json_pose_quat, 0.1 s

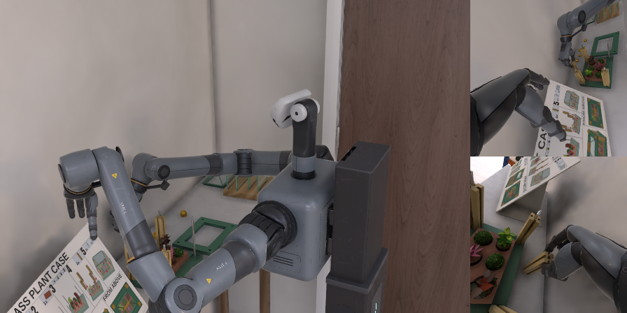R 576 118 116, 0 1 -100, 23 97 1, 8, tips 15 28 123, 25 61 125, 6 44 70, -13 41 62. L 450 399 333, 1 -1 -100, -76 64 -1, 96, tips 17 13 122, 29 -106 123, 6 -107 125, -18 -107 121. Camera -452 1290 1015, 44 -81 -39, -88 -47 -3
{"right": {"position": [0.576, 0.118, 0.116], "rotation": [0.000, -0.117, -0.993, -0.003], "gripper": 0.008, "thumb": [0.015, 0.028, 0.123], "index": [0.025, 0.061, 0.125], "middle": [0.006, 0.044, 0.070], "ring": [-0.013, 0.041, 0.062]}, "left": {"position": [0.450, 0.399, 0.333], "rotation": [0.002, -0.422, 0.907, -0.004], "gripper": 0.096, "thumb": [0.017, 0.013, 0.122], "index": [0.029, -0.106, 0.123], "middle": [0.006, -0.107, 0.125], "ring": [-0.018, -0.107, 0.121]}}

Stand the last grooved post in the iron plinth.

{"right": {"position": [0.576, 0.118, 0.118], "gripper": 0.000, "thumb": [0.019, 0.044, 0.119], "index": [0.024, 0.046, 0.119], "middle": [0.006, 0.044, 0.068], "ring": [-0.013, 0.041, 0.060]}}
